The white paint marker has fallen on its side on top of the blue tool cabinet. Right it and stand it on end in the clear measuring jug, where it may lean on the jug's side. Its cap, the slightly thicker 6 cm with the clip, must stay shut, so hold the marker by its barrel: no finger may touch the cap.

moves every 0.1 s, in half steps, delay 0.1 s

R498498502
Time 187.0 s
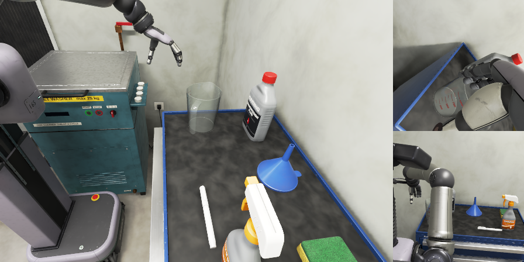C540 R478563414500600500599500513081t513490603i518589604m503590605r489590602e404510355

Rm500499500
Ri498500500m500484499r500491501
Ri496500500m500463488r500464495
Ri496500500m501454468r502447472
Ri497500500m502466464r502458456
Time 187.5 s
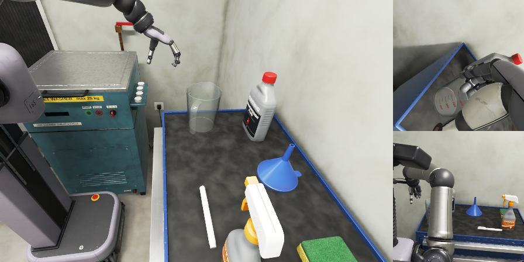C540 R478563414500600500599500513073t513490603i515589604m503561598r489564601e404510355

Rm501485474r502482465
Rr501497483
R500500500m500499494r500499494
Rt500501500r500500495
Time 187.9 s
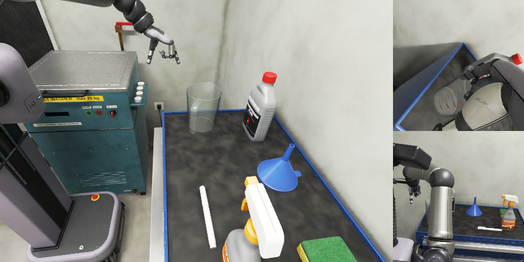C540 R478563414500600500599500513061t513489603i513589604m505537566r492533560e404510355

R506494482498500500500t500509501i500492501
R515486455496500500500t500514501i500489501m500500499
R526484422490500499500t500514501i500486501
R535488397482500496500t500512500i500487500
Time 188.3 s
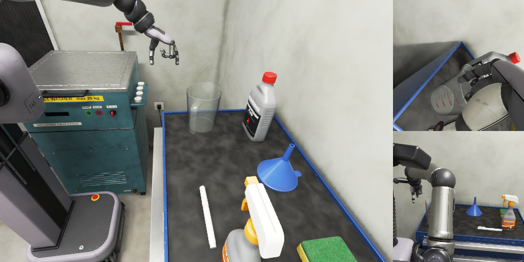C540 R479563412500600499599500513049t513498604i513581605m505536563r491533556e404510353

R540498381474500495500t500512500i500487500
R543508374470500495500t500506500i500495500e504502456
R543520374468500497500t501521497i501481497m500500498r500501498e508506459
R543532374468500497500t500502500i500497500m501500500r500501500e510508463
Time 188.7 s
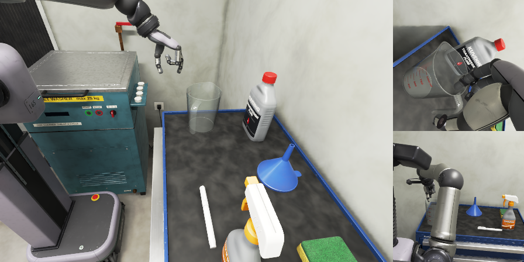C540 R485562394502599488599500513027t513512605i513566605m505536563r491533555e404509346

R543542376466500495500t500502500i500496500e511508471
R543548378466500495500t499494501i499506501m500500501r500500501
R540554381466500495500
R540558381466500495500t500498500
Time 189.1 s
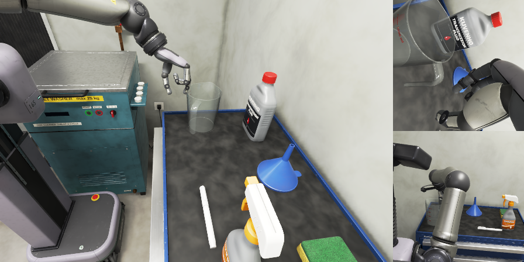C540 R493569371504595468599500514020t513516605i513561605m505536563r491534555e406511341

R540564383468500495500
R540566385468500495500e525522492
R538568387468500495500e530526497
R538570387466500495500e534528501
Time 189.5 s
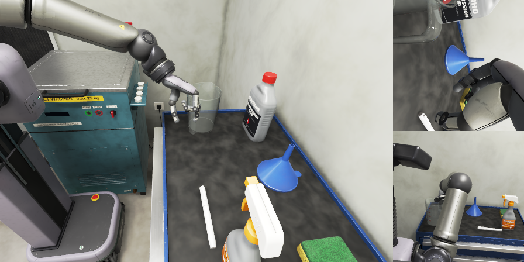C540 R500579351507588452599500514022t513515604i512563605m505536563r491534555e409513339

R537572389466500495500e540532506
R537572389466500495500
R537574391466500497500
R537572393468500497500
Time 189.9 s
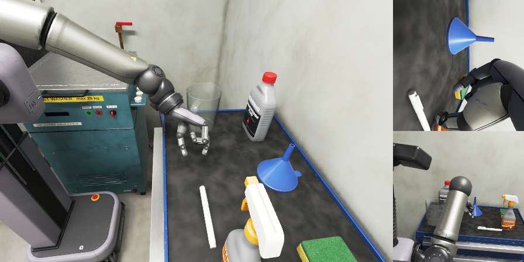C540 R506590332509577437599500513022t513515604i512563605m505536563r491534555e415518339

R534566401472500495500
R531558411476500496500
R526546424482500496500e533548489
R521536436
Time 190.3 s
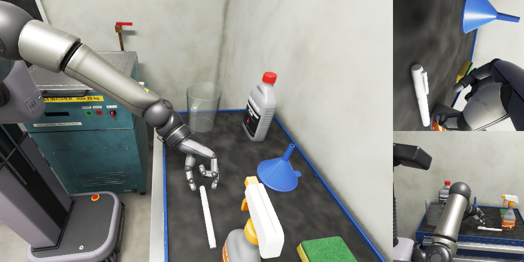C540 R511600318510568427599500513022t513515604i512563605m505536563r491534555e422526341

R513524453
R507512473
R501504488498500500500
hold
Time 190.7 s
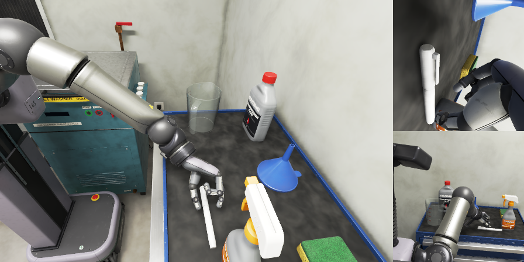C540 R514605308510565424599500513022t513515604i512563605m505536563r491534555e426531338

hold
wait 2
R498496502
R498494504
hold
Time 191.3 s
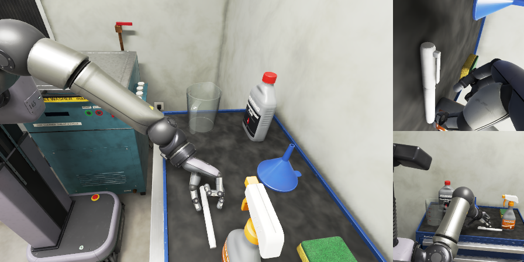C540 R514605308510564424599500513022t513515604i512563605m505536563r491534555e426532338

hold
R496496504
hold
hold
R498498502
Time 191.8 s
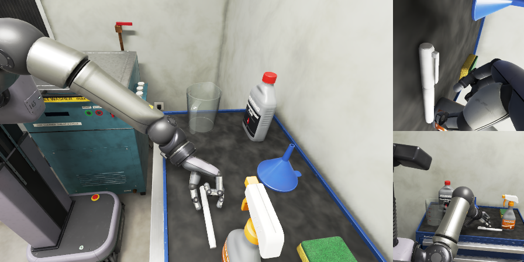C540 R514604308510564424599500513022t513515604i512563605m505536563r491534555e426531338

R498502502t500506500i500495500
R498514502
R498526504t500502500i500497500
R498532504t500505499i500495499m500500499
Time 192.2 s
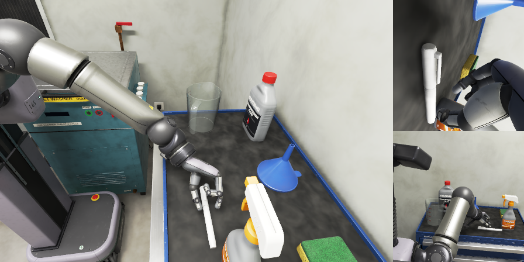C540 R514605308510564424599500513017t513519605i513560605m505536563r491534555e426532339

R498532504t500504500i500496500m500501500
R498528504i500496500m500501500
R498522502t500503500i500496500
Rt500504500i500495500
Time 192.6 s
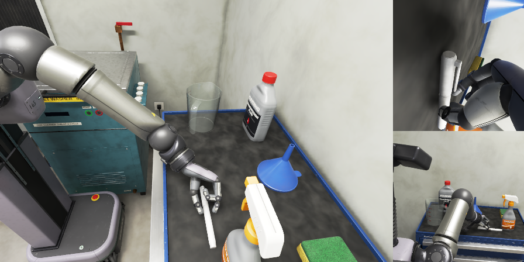C540 R514610309510564424599500513011t513523604i513556605m505537562r491534555e427534339

Rm500499500
Rt500504500i501496500
Rt500504500i501495500
Rt500501500i500498500
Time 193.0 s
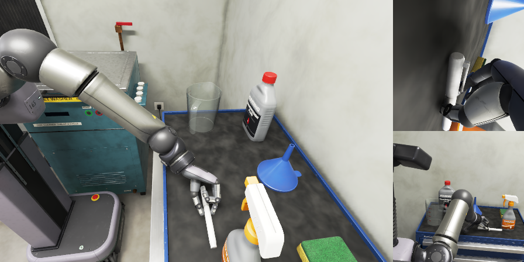C540 R514612309510564424599500513005t513527605i513551606m505536562r491534555e428536340

Rt501505498i501493498m500500499r500500499
Rt501511496i502488495m500500497r500500497
Rt501512496
Rt501509497i501492497m500500497r500500498
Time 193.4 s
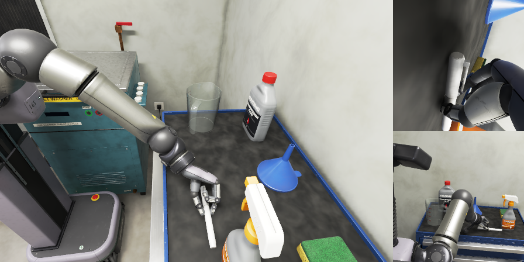C540 R514612309510564424599500513003t513528604i513549605m505536560r491534553e428536340

Rt501506498i501494498m500500497r500500498
R497492506t501505499i501495499r500500498
R497472514m500500497r500500498
R497446528504498500500r500500498
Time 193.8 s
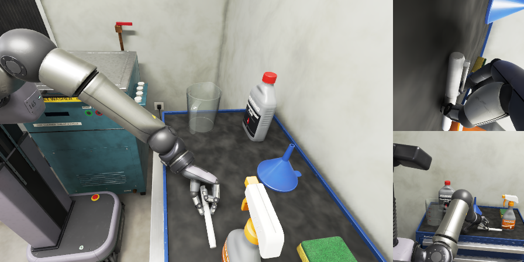C540 R514612309510564424599500513003t513528604i514550605m505536557r492534551e428535340

R495418546512496503500i500495498m500501498r500501498
R494402562524494504500e458442476
R493396574535494508500e454446457
R492396584541492510500e457458443
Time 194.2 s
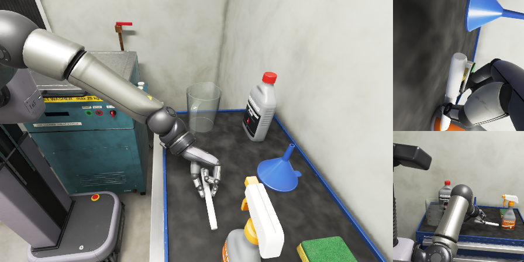C540 R514600316510570429599501515004t513528604i513550605m505537555r491535549e424529339

R493398590545492511500
R492402594547490511500
R492406598547490511500t501507498i501493498
R492410600547490513500t501505498i501495498m500500499r500500499
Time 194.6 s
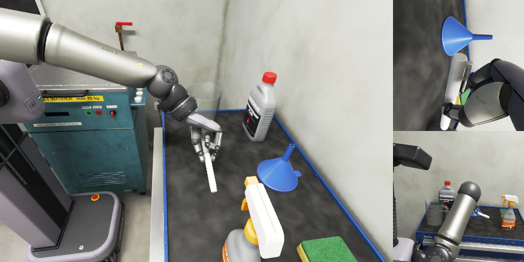C540 R513585330509586449598502519004t513528604i513550605m505537555r492535549e418523331

R494414602547490513500
R493420604547490511500
R493426608547490511500t500505499
R493428610547490511500m500500501r500500501
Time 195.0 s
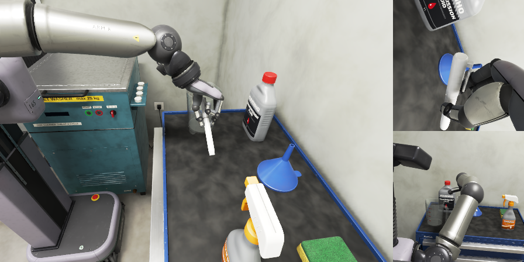C540 R512574345505595470597502524004t513528604i513550605m505537554r492535548e417523328

R493434612547490511500
R492438614549490511500
R492444616549490511500
R492448616547490511500
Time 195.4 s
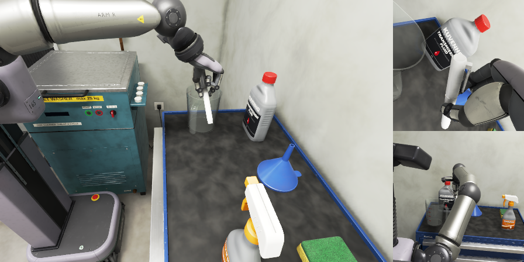C540 R511562366500600499595501531004t513528604i513550605m505537555r491535549e420525331

R492456618545490511500
R492466616543492510500
R493474610539494510500
R494482598531494507500
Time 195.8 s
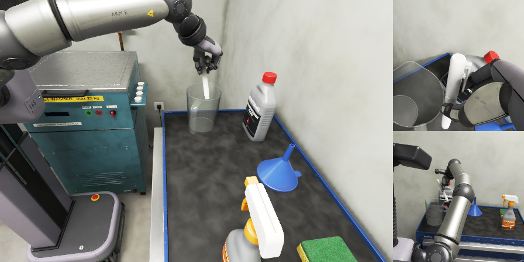C540 R510555385493597524594498535004t513528604i513550605m505537555r491535549e424529337

R494488584521496506500
R493494570514498503500
R495496546
R495498526
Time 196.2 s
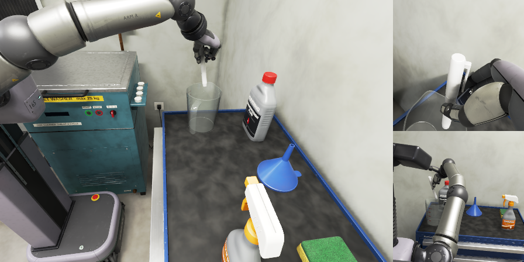C540 R510554398489593535593497537004t513528604i513550605m505537555r491535549e426531344

hold
hold
hold
R500526500500500502500e507512487
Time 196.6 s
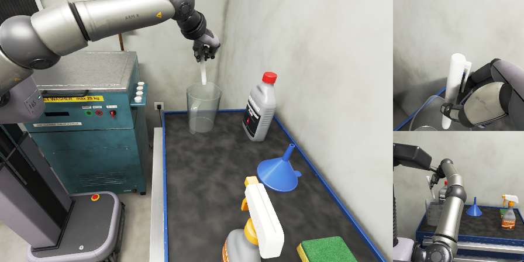C540 R509554400489593536593497537004t513528604i513550605m505537555r491535549e426532346

R502554500
R504582500498500504500
R502594500498500504500
R500598500498502504500t502506498
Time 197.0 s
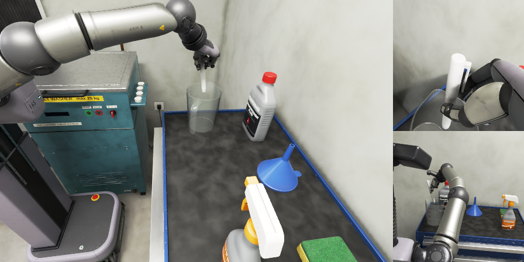C540 R510562400488593535593498537004t513528604i513550605m505537555r491535549e428534343

R498594502
R498586502
R498580502
R498570502
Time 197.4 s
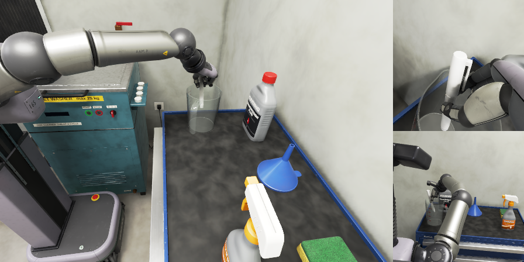C540 R510577400487593535593500536004t514528604i513551605m505537555r491535549e429537340

R498564500
R498554502t500505499
R498548502
R498540502
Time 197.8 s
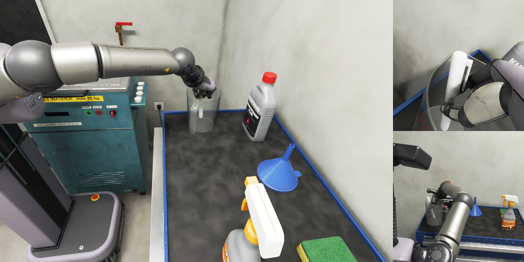C540 R510587400487593535593500536004t514528604i513551605m505537555r491535549e430540338

R498532502
R498518502
hold
hold
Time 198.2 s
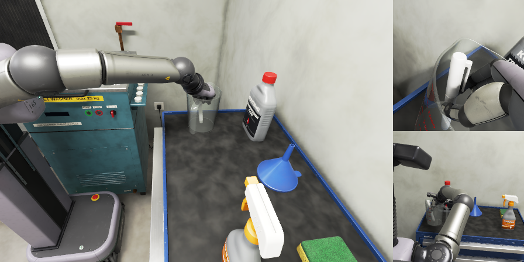C540 R511593400487593535593500536004t513528604i513551605m505537555r491535549e431542338

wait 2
Rt500502499i500497499
Rt500499500i500499500
Rt500499500i500502500
Rt500498500i500503500
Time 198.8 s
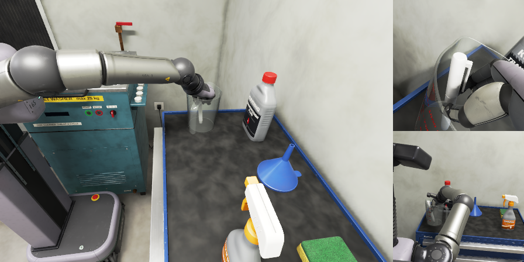C540 R510593400487593535593500536005t513527604i513551605m505537555r491535549e431542338

Rt500496500i500504500
Rt500495500i500504500m500500502r500499502
Rt500496500i500504500m500501503r500499504
Rt500497500m500499505r500499504
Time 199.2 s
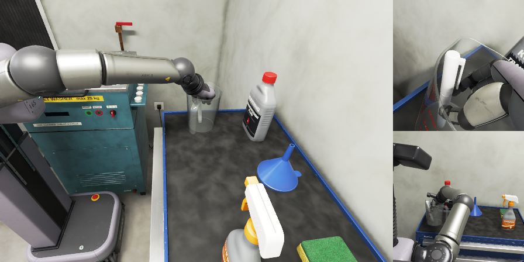C540 R510593400487593535593500536011t513523604i513555605m505537555r492535549e431542338

Rr500499504
Rm500499503
R498486498m500500502r500500502
R501462492500500502500m500500502
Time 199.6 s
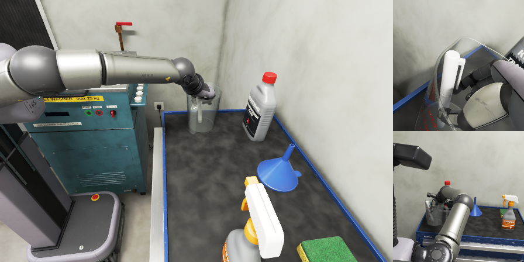C540 R510593400487593535593500536014t513521604i513558605m505536560r492533554e431542338

R503428486
R506398482
R506380484
R503374488
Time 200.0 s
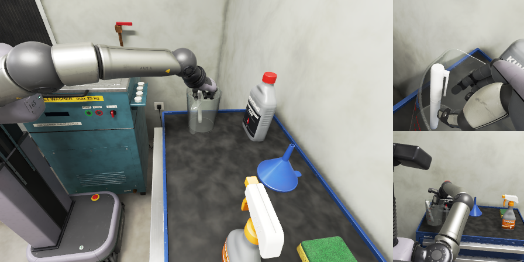C540 R511585398486593535593501536014t513521604i513558605m505536562r492534555e430540338

R501380492
R501394494
R498420496
R498450498
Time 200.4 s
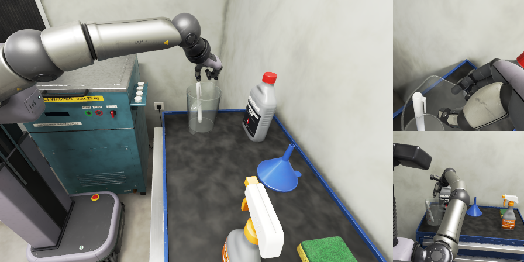C540 R512568396486593535593501536014t513520604i513558605m505536562r492534555e429536343

hold
hold
hold
hold
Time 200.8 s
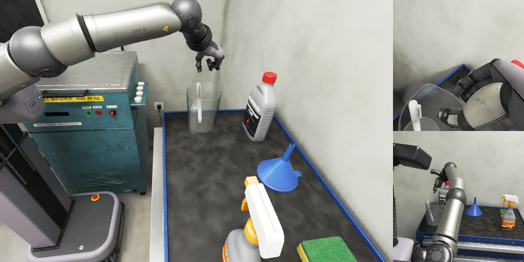C540 R512560396486593535593501536014t513520604i513558605m505536562r492534555e429536346

hold
hold
hold
hold
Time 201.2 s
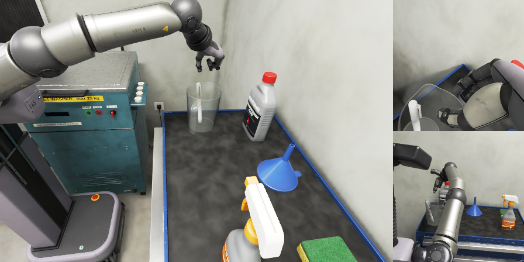C540 R512560396486593535593501536014t513520604i513558605m505536562r492534555e429536346

hold
hold
hold
hold
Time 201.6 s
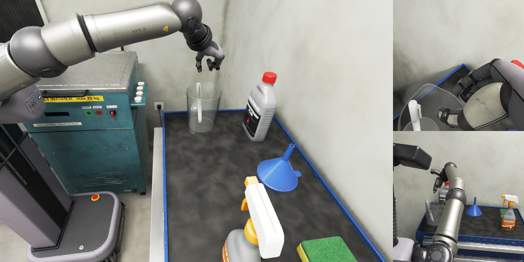C540 R512560396486593535593501536014t513520604i513558605m505536562r492534555e429536346

done
